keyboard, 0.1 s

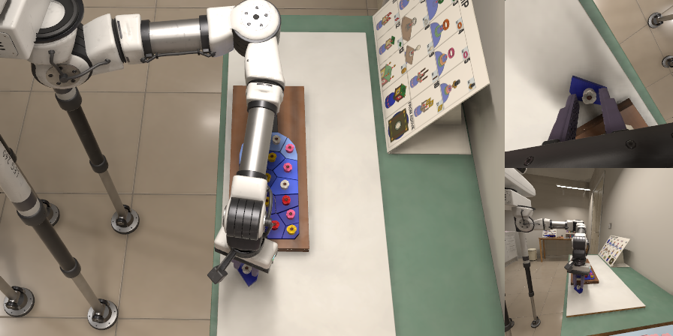R -17 1201 472, 0 100 1, -91 0 41, 28. Base. Camera 1246, 0 86 50, 100 0 0

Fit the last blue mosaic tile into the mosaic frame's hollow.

> f3
